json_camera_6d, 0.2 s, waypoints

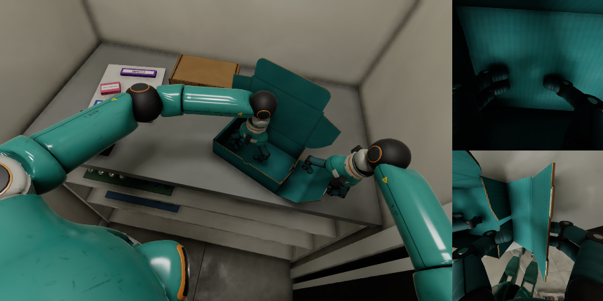R 261 82 676, -25 30 92, 75 66 -1, 43, tips 0 -31 129, 12 29 130, -12 29 130. L 72 8 794, -10 53 84, 80 55 -25, 51, tips 0 32 132, 12 -35 135, -12 -35 135. Base. Camera 667, 7 -55 -83
{"right": {"position": [0.261, 0.082, 0.676], "rotation": [0.612, -0.689, 0.388, 0.750, 0.661, -0.011], "gripper": 0.043, "thumb": [0.000, -0.031, 0.129], "index": [0.012, 0.029, 0.130], "middle": [-0.012, 0.029, 0.130]}, "left": {"position": [0.072, 0.008, 0.794], "rotation": [0.593, -0.650, 0.475, 0.799, 0.546, -0.251], "gripper": 0.051, "thumb": [0.000, 0.032, 0.132], "index": [0.012, -0.035, 0.135], "middle": [-0.012, -0.035, 0.135]}, "base": [0.000, 0.000, 0.000]}

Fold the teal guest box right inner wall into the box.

{"right": {"position": [0.231, 0.058, 0.667], "rotation": [0.613, -0.687, 0.390, 0.747, 0.664, -0.004], "gripper": 0.041, "thumb": [0.000, -0.031, 0.129], "index": [0.012, 0.026, 0.129], "middle": [-0.012, 0.029, 0.131]}, "left": {"position": [0.070, 0.017, 0.807], "rotation": [0.593, -0.645, 0.482, 0.799, 0.549, -0.248], "gripper": 0.059, "thumb": [0.000, 0.041, 0.136], "index": [0.012, -0.035, 0.137], "middle": [-0.012, -0.034, 0.137]}, "base": [0.000, 0.000, 0.000]}
